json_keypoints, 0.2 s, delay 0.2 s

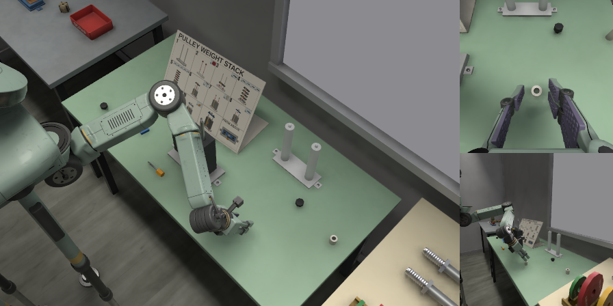R 561 -410 71, 56 0 -83, 0 -100 0, 45. Base. Camera 86 -882 1418, 39 42 -82, 73 -69 -1
{"arm": {"points": [493.4, -410.7, 170.2, 560.5, -378.0, 70.8, 560.7, -442.6, 70.7]}, "base": [0.0, 0.0, 0.000]}

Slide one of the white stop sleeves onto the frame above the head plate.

{"arm": {"points": [494.1, -410.2, 164.1, 561.2, -377.5, 64.8, 561.4, -442.0, 64.7]}}
